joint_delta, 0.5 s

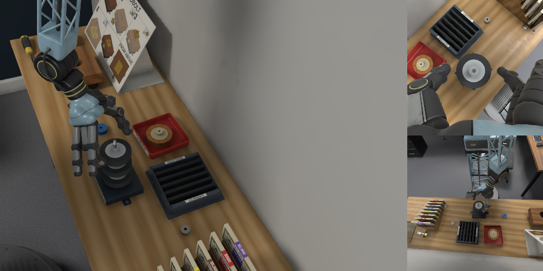R joints -6 49 11 139 61 -43 95, 522 -8 990, 33 -42 -84, -78 -62 0, 106, tips 0 -68 176, 30 125 157, 0 62 178, -30 124 158. Torso joints 744. Camera 297 -812 1944, 37 57 -74, 89 -45 9

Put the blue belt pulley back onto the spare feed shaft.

R467419510534488529426468t500515500i500500500m500483500r500501499
